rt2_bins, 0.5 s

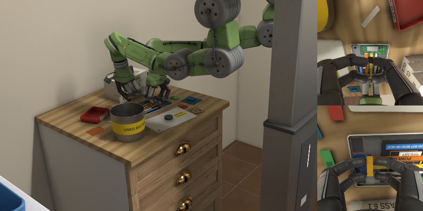R 507 59 901, 0 0 -100, 12 99 0, 16, tips 18 -16 130, 18 16 130, -18 16 130, -18 -16 130. L 521 215 971, -2 -13 -99, 99 -14 0, 0, tips 0 0 147, 18 -11 108, -18 -11 108, -18 11 108. Base. Camera -632 1231 1628, 63 -65 -41, -74 -67 -6

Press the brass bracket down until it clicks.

0 128 129 135 129 128 128 221 128 128 128 128 128 128 128 128 128 128 128 128 128 128 128 128 128 128 255 128 128 128 128 128 128 128 128 128 128 128 128 128 128 128
